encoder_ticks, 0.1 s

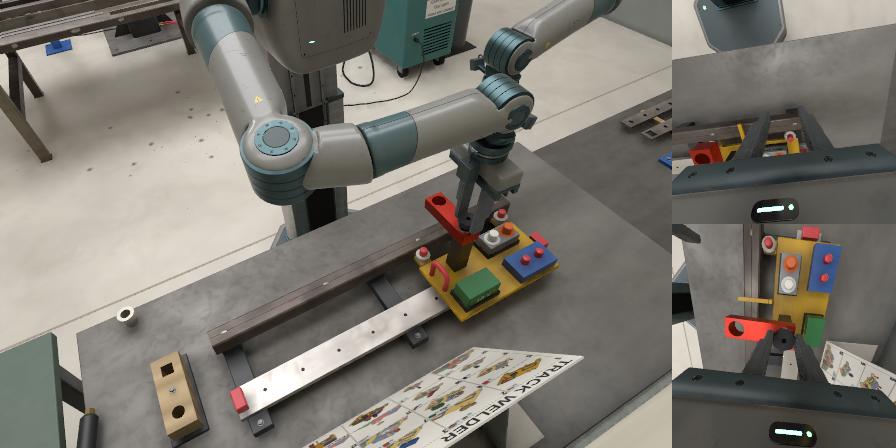R joints 78 13 -85 95 -102 93 -4, 574 25 210, 0 0 -100, 100 -9 0, 37. L joints 88 46 -108 134 75 -77 88, 424 201 177, -1 0 -100, 4 100 0, 50. Torso joints 829. Base. Camera 926 -448 835, -58 30 -76, 51 86 -5
2934,2195,1082,3130,889,3108,2006,37,3046,2573,817,3573,2900,1172,3047,50,829,0,0,2048

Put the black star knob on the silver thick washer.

2914,2192,1106,3127,871,3130,2370,27,3046,2573,817,3573,2900,1172,3046,50,829,0,0,2048
